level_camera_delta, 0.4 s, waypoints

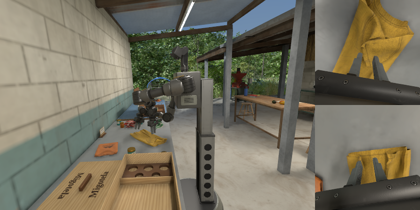R -250 543 1537, -30 95 -5, 72 26 64, 28. L -66 521 1334, -1 100 -1, -59 -1 -81, 27. Base. Camera 602, -1 19 98, 100 5 0

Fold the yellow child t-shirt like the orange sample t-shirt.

R501494502501500500503 L490496497500493500503 B500500500
